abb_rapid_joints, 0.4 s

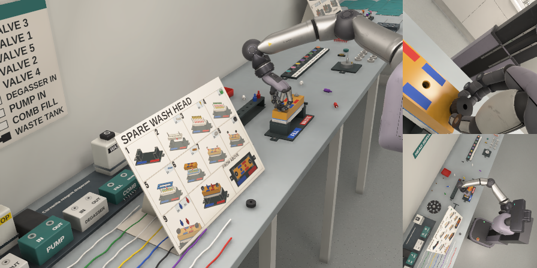R joints 109 33 54 70 134 103 32, 477 -189 102, 1 0 -100, -100 9 -1, 18, tips 13 25 104, 20 55 105, 6 55 105, -8 37 47. Torso joints 771. Base. Camera -52 1092 711, 49 -75 -45, -85 -53 -5
MoveAbsJ [108.6,33.1,53.7,69.7,133.8,103.5,32.3], vmax, fine, tool0;
g_MoveTo 17.9;
Set_thumb [13.3,24.7,104.1];
Set_index [20.3,55.5,105.2];
Set_middle [5.7,55.1,104.9];
Set_ring [-8.4,36.5,46.9];
Set_torso [771.0];
Set_base [0.0,0.0,0.0];

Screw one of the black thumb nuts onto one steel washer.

MoveAbsJ [113.7,49.3,50.6,80.7,147.0,78.0,76.5], vmax, fine, tool0;
g_MoveTo 2.9;
Set_thumb [15.7,40.2,99.0];
Set_index [18.9,47.2,102.9];
Set_middle [5.4,48.9,102.9];
Set_ring [-8.4,35.8,46.6];
